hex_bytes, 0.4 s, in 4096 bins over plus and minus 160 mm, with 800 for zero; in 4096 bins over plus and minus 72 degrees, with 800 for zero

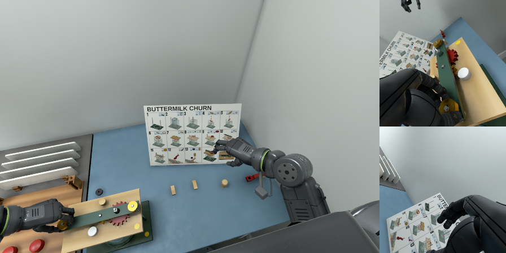R 106 502 274, -32 91 28, -69 -42 59, 42, tips 13 12 105, 20 67 106, 5 66 105, -8 34 55, -18 33 50. L -370 586 102, 0 100 0, -87 0 -49, 18, tips 22 -23 104, 20 -55 105, 4 -52 104, -8 -33 51, -17 -33 46. Base. Camera 810, 0 79 62, 100 0 0

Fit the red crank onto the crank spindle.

7FF7FB7FD8008008007BA80080080080080080080080080080080080080080080080F7F77F7801803812F4B7C18378228017F48068067DA8128017FB7F17F87F27E3800800800
